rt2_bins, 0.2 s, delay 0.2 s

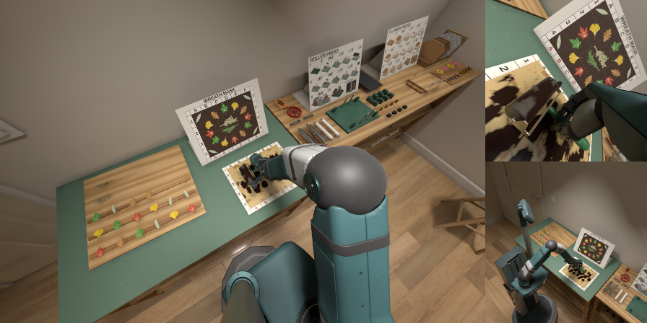R 249 520 50, 25 -1 -97, 3 100 0, 10, tips 15 33 124, 23 58 125, 6 59 125. Base. Head 58 60. Camera -25 230 788, 27 42 -87, 85 -53 0

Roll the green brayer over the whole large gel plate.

0 120 128 134 128 131 128 255 128 128 128 128 128 128 128 128 128 128 128 128 128 128
